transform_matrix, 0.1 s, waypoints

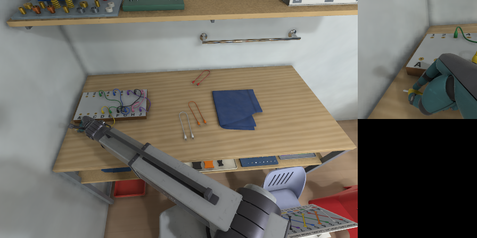R 556 648 863, -3 72 -69, 100 3 -2, 0, tips 15 41 122, 16 62 122, 7 33 75, -8 29 67, -17 31 59. Base. Head -5 53. Camera 27 167 1606, 60 -5 -80, -8 -100 0
matrix: -0.005 0.999 -0.035 0.556 0.691 0.029 0.722 0.648 0.723 -0.020 -0.691 0.863; gripper: 0.000; thumb: 0.015 0.041 0.122; index: 0.016 0.062 0.122; middle: 0.007 0.033 0.075; ring: -0.008 0.029 0.067; little: -0.017 0.031 0.059
base: 0.000 0.000 0.000
head: -0.081 0.929

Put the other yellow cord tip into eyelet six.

matrix: 0.023 0.997 0.068 0.569 0.690 -0.065 0.720 0.654 0.723 0.030 -0.690 0.877; gripper: 0.001; thumb: 0.016 0.048 0.119; index: 0.017 0.057 0.121; middle: 0.007 0.033 0.074; ring: -0.008 0.029 0.065; little: -0.016 0.031 0.060
head: -0.091 0.930
